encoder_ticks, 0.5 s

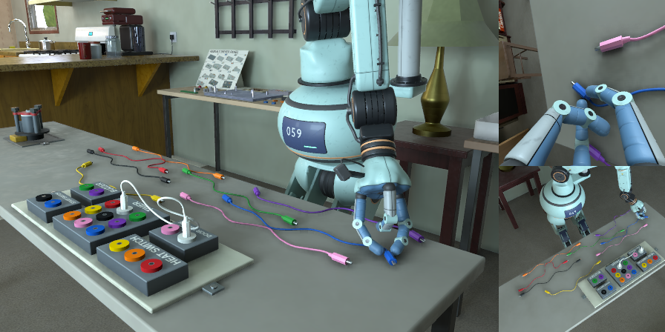R joints -47 53 114 11 -29 167, 348 418 732, 40 41 -82, -57 -59 -57, 23, tips 0 28 103, 14 8 147, -13 8 146. Torso joints 271. Base. Camera 977 730 1068, -67 -68 -28, -71 70 -1
1517,2654,3351,2173,1721,3953,23,0,28,103,14,8,147,-13,8,146,271,0,0,2048

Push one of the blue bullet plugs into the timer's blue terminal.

1517,2667,3345,2169,1714,3956,25,0,28,102,14,10,147,-13,10,147,271,0,0,2048
